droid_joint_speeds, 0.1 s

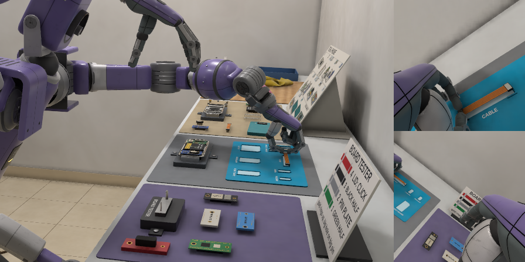R joints 28 130 52 112 -66 79 -130, 442 -199 282, 0 0 -100, 100 0 0, 96, tips 15 -12 123, 21 106 124, 4 106 125, -13 107 122. L joints 126 26 -84 65 62 -64 42, 743 131 10, 3 0 -100, -100 2 -3, 1, tips 20 -35 106, 20 -57 108, 6 -45 63, -10 -43 55. Torso joints 252. Base. Camera 554 -1121 396, -4 97 -26, 100 6 4

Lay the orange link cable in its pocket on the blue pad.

[0.00, 0.00, 0.00, 0.00, 0.00, 0.00, 0.00, 0.00, 0.000, 0.000, 0.000, 0.000, 0.000, 0.000, 0.000, 0.000, 0.000, 0.000, 0.000, 0.000, -0.05, 0.01, 0.00, 0.02, -0.03, 0.03, 0.02, 1.00, 0.000, 0.000, 0.000, 0.000, 0.000, 0.000, 0.000, 0.000, 0.000, 0.000, 0.000, 0.000, 0.000, 0.000, 0.000, 0.00]
